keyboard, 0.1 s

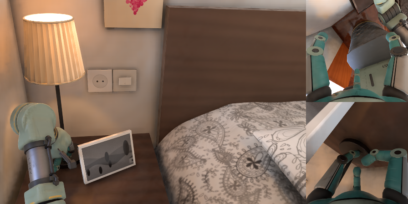R -239 530 642, 6 85 52, -95 21 -24, 10, tips 0 1 146, 17 10 108, -17 10 108. L -350 199 282, 0 100 0, 98 0 17, 142, tips 0 82 147, 71 -41 147, -71 -41 147. Camera 563, 2 46 89, 100 -5 0

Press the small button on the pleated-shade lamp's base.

-
